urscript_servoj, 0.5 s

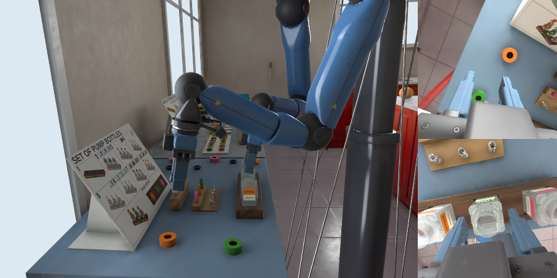R joints -42 -22 126 -10 -98 56, 288 -83 118, 20 -6 -98, -27 -96 0, 63. L joints 0 15 104 0 -107 0, 553 216 210, 21 0 -98, 0 -100 0, 40. Torso joints 831. Base. Camera 584 927 499, -15 -95 -26, -98 17 -5
servoj([-0.7262, -0.3767, 2.1957, -0.1777, -1.7018, 0.9699]) # right
rq_move(83) # right
servoj([0.0016, 0.2675, 1.8162, 0.0028, -1.8725, 0.0012]) # left
rq_move(146) # left
set_torso([0.831])
set_base([0.000, 0.000, 0.0000])

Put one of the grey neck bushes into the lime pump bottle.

servoj([-0.3532, -0.3306, 2.2597, -0.1369, -1.7663, 0.6487]) # right
rq_move(102) # right
servoj([0.0016, 0.2686, 1.8140, 0.0028, -1.8719, 0.0012]) # left
